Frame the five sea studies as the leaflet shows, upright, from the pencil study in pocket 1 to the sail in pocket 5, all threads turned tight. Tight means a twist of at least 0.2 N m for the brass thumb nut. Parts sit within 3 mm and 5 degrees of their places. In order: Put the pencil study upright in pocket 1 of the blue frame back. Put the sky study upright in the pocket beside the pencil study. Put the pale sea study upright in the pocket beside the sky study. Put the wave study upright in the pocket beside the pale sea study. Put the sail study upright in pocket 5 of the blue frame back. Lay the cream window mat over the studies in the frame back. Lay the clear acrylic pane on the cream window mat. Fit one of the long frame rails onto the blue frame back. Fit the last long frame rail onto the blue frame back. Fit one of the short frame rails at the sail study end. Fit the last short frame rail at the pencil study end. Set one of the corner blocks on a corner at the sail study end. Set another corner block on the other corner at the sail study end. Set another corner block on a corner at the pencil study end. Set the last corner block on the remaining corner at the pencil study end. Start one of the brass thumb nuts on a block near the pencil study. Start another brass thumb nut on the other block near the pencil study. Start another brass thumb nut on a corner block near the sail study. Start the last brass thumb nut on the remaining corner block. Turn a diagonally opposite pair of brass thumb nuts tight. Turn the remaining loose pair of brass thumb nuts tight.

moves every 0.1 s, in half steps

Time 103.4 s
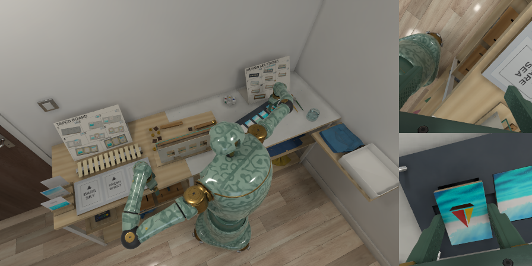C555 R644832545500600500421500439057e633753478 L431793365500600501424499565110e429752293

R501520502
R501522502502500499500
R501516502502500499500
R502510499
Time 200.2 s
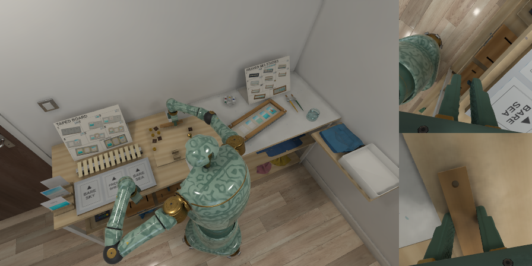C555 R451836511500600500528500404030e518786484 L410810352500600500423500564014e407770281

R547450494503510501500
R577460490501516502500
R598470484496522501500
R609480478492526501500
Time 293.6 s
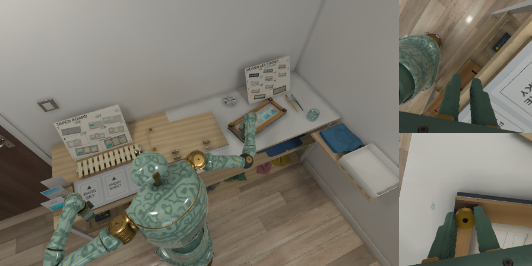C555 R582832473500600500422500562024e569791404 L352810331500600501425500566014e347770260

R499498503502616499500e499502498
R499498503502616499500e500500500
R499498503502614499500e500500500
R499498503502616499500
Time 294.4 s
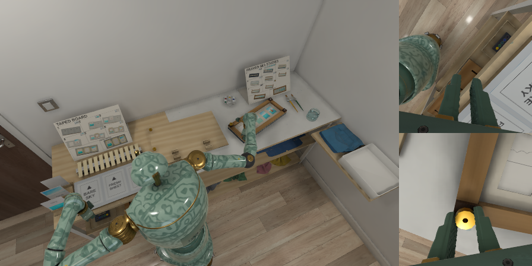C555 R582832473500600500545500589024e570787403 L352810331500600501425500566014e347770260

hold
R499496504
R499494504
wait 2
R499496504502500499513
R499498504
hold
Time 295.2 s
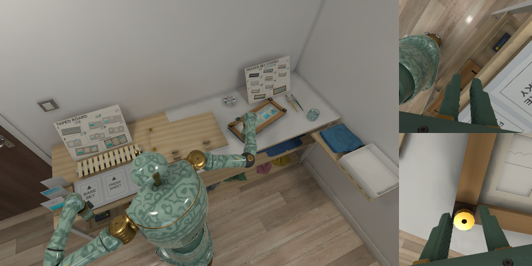C555 R582831474500600500545500589037e570786403 L352810331500600501424500566014e347770260

hold
hold
hold
R488480502501496504500
R471466508503492508500e500498511
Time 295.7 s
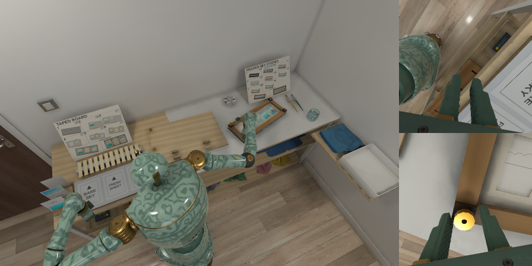C555 R582831474500600500545500589037e570786403 L352810331500600500425500566014e347770260

R438474522505482513500e493516515
R408494535507474521500e489524523
R391506541509472525500e487526528
R389508539511472524500e485528529
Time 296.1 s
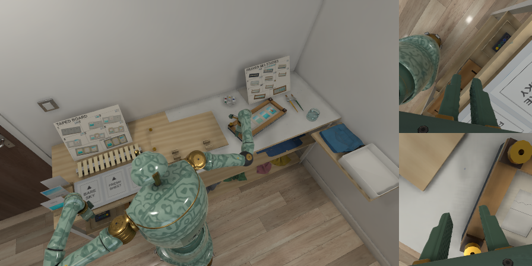C555 R564828480486599505529500596037e568790408 L352810331500600500425500566014e347770260

R383506535511470526500e487520528
R382502531509468526500
R382500525509468526500
R382498520511470526500
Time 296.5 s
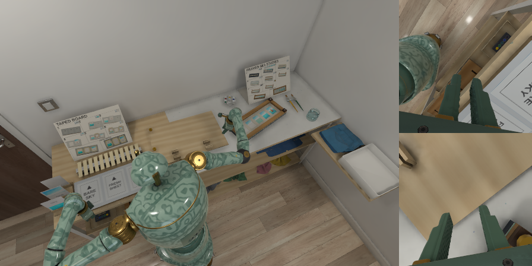C555 R540828487468595506508496600037e565793414 L352810331500600500425500566014e347770260

R381494517512470528500e479526531
R381490512510470528500e475530532
R381488510510470528500
R384488507511470526500
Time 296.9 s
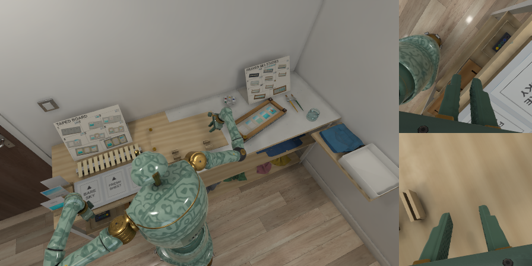C555 R515827490450586504488488599037e561798421 L352810331500600500425500566014e347770260

R381486504513470525500
R382484503513470525500e468524537
R382484503513470525500e463524541
R381486506515470524500e460520544
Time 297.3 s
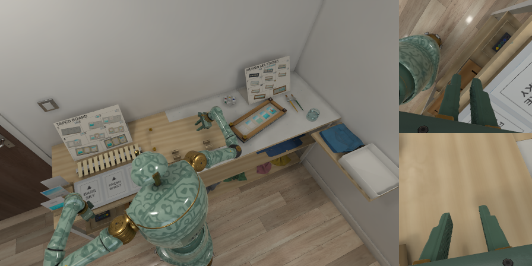C555 R490824491435576499470476592037e554802429 L352810331500600500425500566014e347770260

R384488507516472522500e459514546
R386490508515474518500e456508550
R386494513515476514500e450502556
R386500519514478510500e444496558
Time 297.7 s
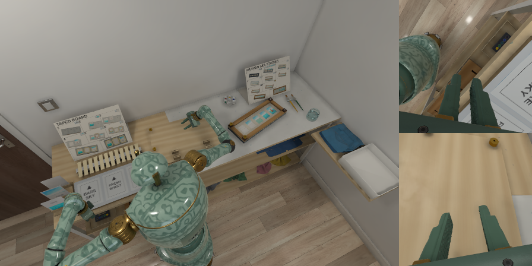C555 R469822493428569493458464583037e545804440 L352810331500600500425500566014e347770260

R388506520512480504500e437494561
R393508521512482498500e426496560
R392514519512484492500e410504557
R394514518510486486500e397508551
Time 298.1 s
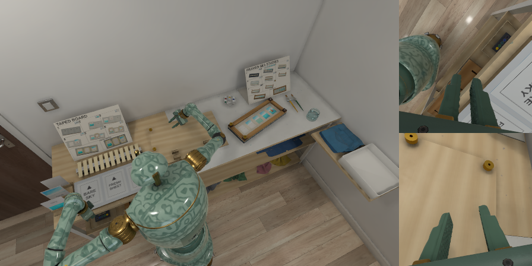C555 R443824497430570488444457571037e529803453 L352810331500600500425500566014e347770260

R393516515510486480500e383504548
R393516510512486473500e371494543
R395512503510490462500e362480536
R395510497512494451500e347466531
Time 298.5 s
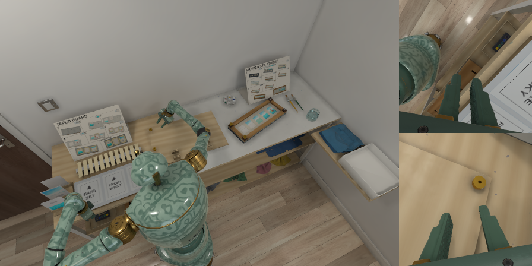C555 R421827499447583486429466562037e503801462 L352810331500600500425500566014e347770260

R402506488514500438500e339448519
R415502481518506430500e333434502
R441500483518512438500e361442485
R466504482517512452500
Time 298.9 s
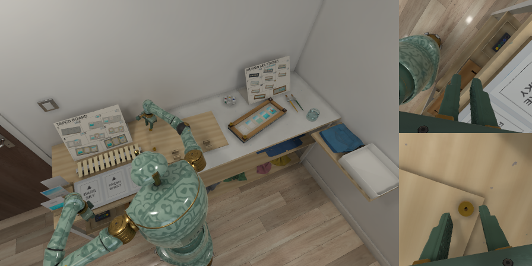C555 R403828497488599495422494562037e471790463 L352810331500600500424500566014e347770260

R488508489510508473500
hold
hold
hold
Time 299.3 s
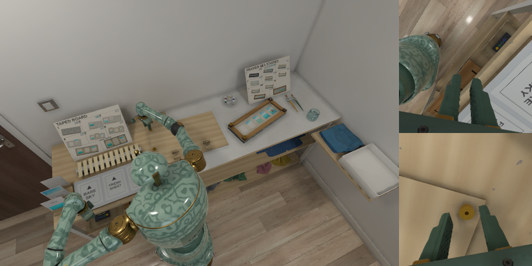C555 R401829495500600500424500565037e464788461 L352810331500600500425500566014e347770260

R506516506
R513532512
R515540514
R513536512
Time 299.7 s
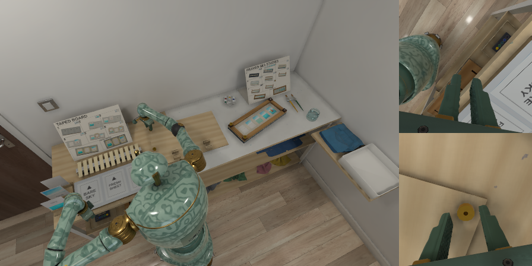C555 R403834497500600500424500565037e465790461 L352810331500600500425500566014e347770260

R509532507
R503526503
R502520499
R501514497
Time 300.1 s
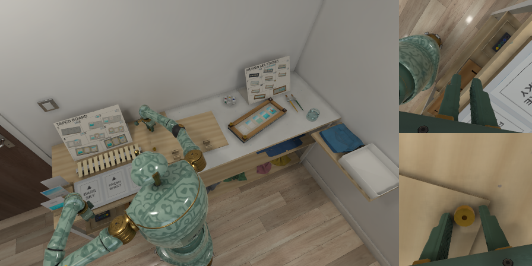C555 R404840499500600500424500565037e466792460 L352810331500600500425500566014e347770260

hold
R500502500
hold
R500502500500500500464
hold
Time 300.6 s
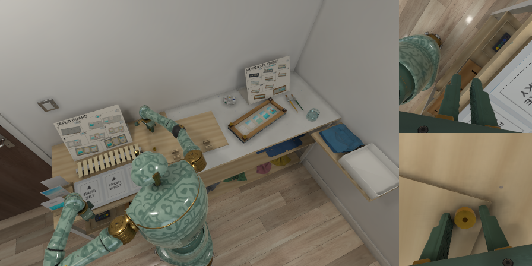C555 R404841498500600500424500565033e466793460 L352810331500600501425500566014e347770260

hold
hold
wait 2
R504478499500496500500
R513456500500488500500
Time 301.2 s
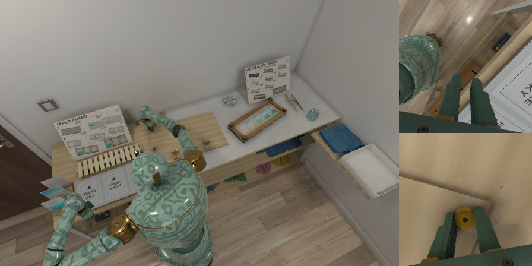C555 R405840498500600500423500564024e466793460 L352810331500600500425500566014e347770260

R546450499500460500500
R586462497500428500500
R614480498500410500500
R620492498497406499500
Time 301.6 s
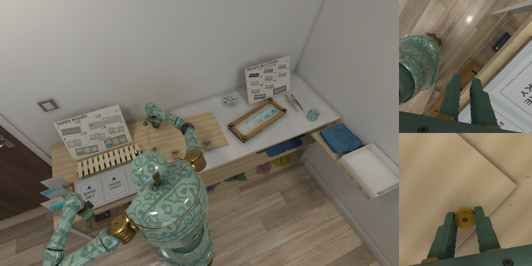C555 R420832498499600502403498525024e483793465 L352810331500600501425500566014e347770260

R621496495497404497500
R621496495499404496500e608510494
R621496495499406498500e605510486
R614496498499412498500
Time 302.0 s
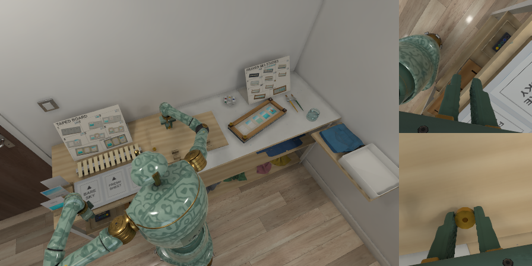C555 R441832497499600501406499465024e507796464 L352810331501600501425500566014e347770260

R589498498499432496500
R563498499499452496500
R534498499499474498500
R513498500500490500500
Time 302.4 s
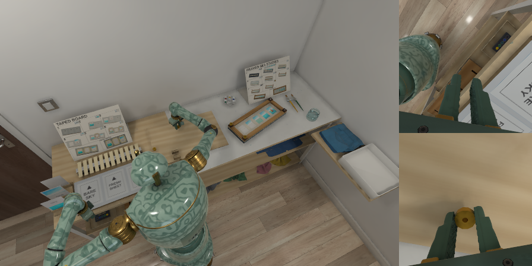C555 R458831497500600501431500428024e519795461 L352810331500600501424500566014e347770260

hold
hold
hold
B499497500
B496492500
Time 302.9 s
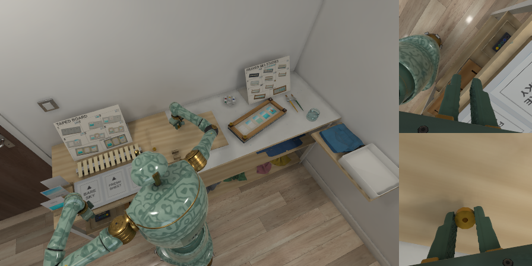C555 R459831497500600501432500427024e520794461 L352810331501600501425500566014e348770260

B493487500
B491482500
B489476501
B486471501
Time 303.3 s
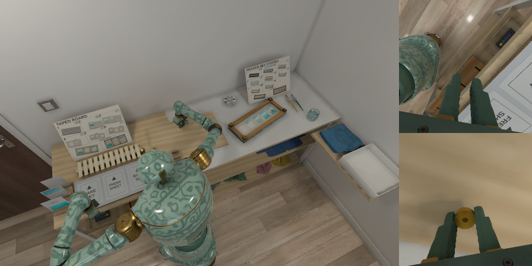C555 R465831499500600501432500427024e527794464 L358810334501600501425500566014e355770263

B483467501
B481463501
B480459501
B479456501
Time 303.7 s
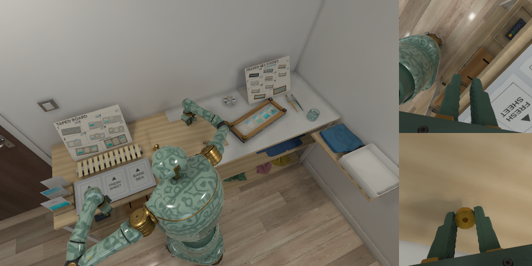C555 R480831505500600501432500427024e543794470 L373810339501600501424500565014e371770268

B477454501
B476452501
B476451501
B475450501
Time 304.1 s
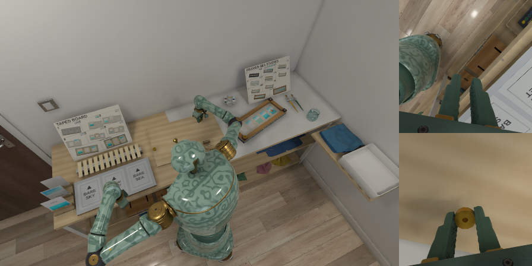C555 R499831513500600501432500427024e563794478 L394810346500600501424500565014e392770276

B476451501
B476451501
B477453501
B478456501
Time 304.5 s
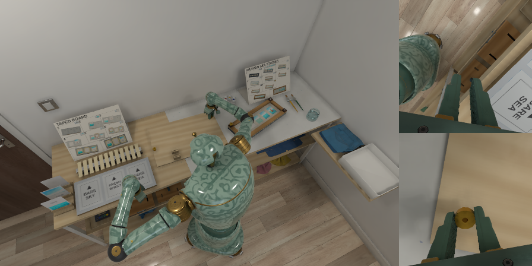C555 R523831522500600501432500426024e584794487 L418810355500600500424500565014e414770284

B479458501
B481462500
B483465500
B485469501
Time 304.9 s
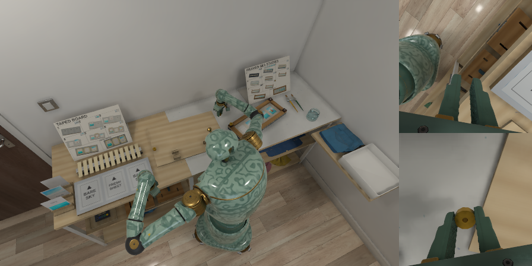C555 R540831529500600501432500426024e601794493 L435810362500600500424500565014e431770290

B488475501
B490480500
B492485500
B495490500
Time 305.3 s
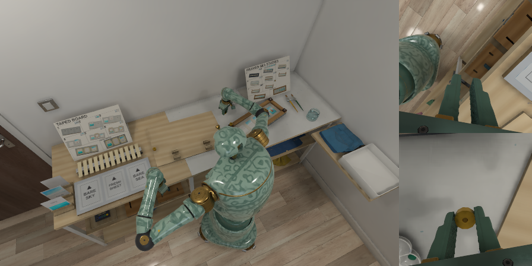C555 R548831532500600501432500426024e610795497 L443810365500600500424500565014e440770294

hold
hold
hold
hold
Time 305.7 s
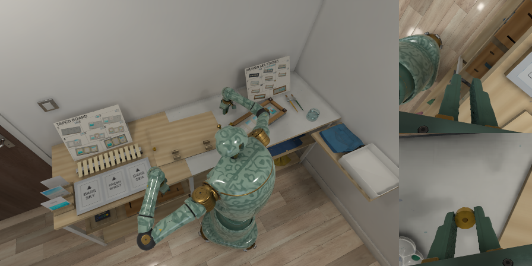C555 R550831533500600501432500426024e611795497 L445810366500600500424500565014e441770294

hold
hold
hold
R525490500500486500500
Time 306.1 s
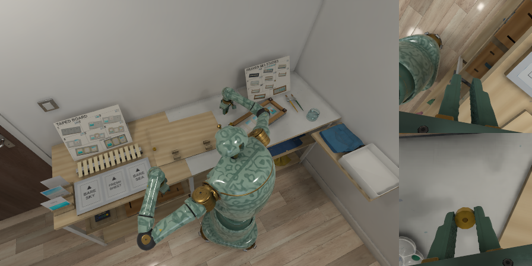C555 R550831533500600501432500426024e611795497 L445810366500600500424500565014e441770294

R555482500500470500500
R589474498500454500500
R607472496498442501500e591450470
R601476498499444498500e582452467
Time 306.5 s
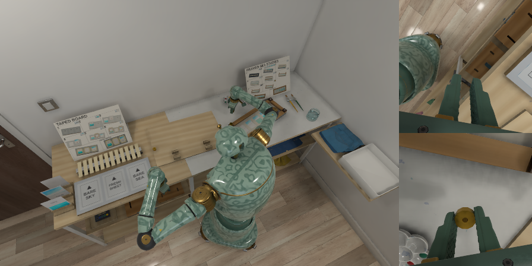C555 R566827532499600501458500409024e626787493 L445810366500600501424500565014e441770294

R584486498499450498500e556484467
R578492498499454498500e539520465
R597496498499448498500
R618498499499440498500e541542447
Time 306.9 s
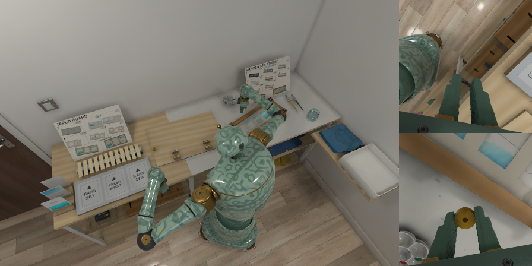C555 R584825532498600501493501400024e636790485 L445810366501600501424500565014e441770294

R631500498499434496500e548526443
R633500498499432496500e548512443
R631500498501432496500e543504447
R633500498499432498500e538500451
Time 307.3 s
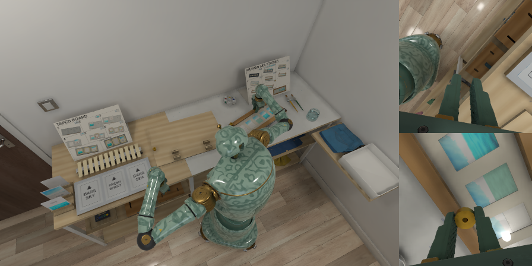C555 R608825532499600500535501406024e645795473 L445810366500600501424500565014e441770294

R631500498499432498500e533494456
R631500498499432498500e527494463
R633500498501432497500e522496467
R631500498501432497500e519492474
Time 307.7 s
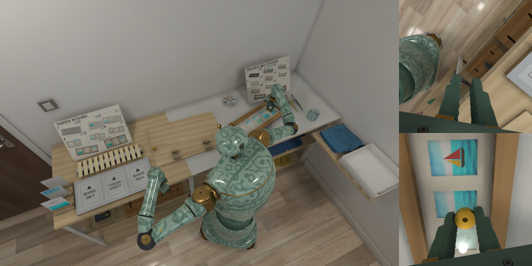C555 R638825532499600500579501439024e651794465 L445810366500600501424500565014e441770294

R630502496499432498500e517484481
R625502498499436498500e509486490
R597506500501450497500
R567514498501466497500
